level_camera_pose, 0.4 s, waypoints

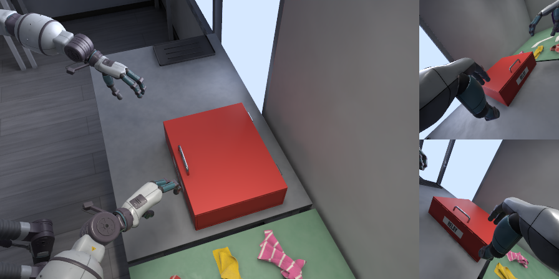R -154 1015 567, 30 88 37, 66 -47 58, 85, tips 21 5 153, 30 111 154, 6 111 154. L -319 1014 1041, 38 91 -20, -87 42 26, 85, tips 21 -5 153, 30 -110 154, 6 -111 154. Base. Camera 1254, 0 78 63, 100 0 0
R462754392530588537566453558085t500500500i500500500m500500500 L420753510538591480413542526085t500500500i500500500m500500500 B500500500

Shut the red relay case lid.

done
